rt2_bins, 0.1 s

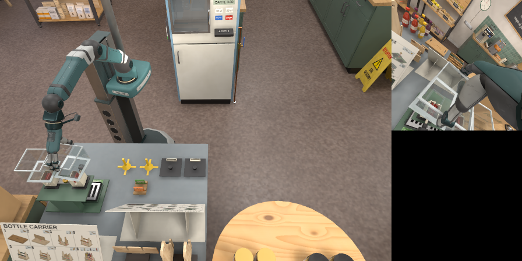R 160 -698 1173, 0 0 -100, 12 -99 0, 96, tips 14 -19 119, 21 113 120, 5 111 123. Base. Camera 932 -1113 2067, -23 60 -76, 95 31 -5

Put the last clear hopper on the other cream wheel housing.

0 127 126 127 128 128 128 0 128 128 128 128 128 128 128 128 128 128 128 128
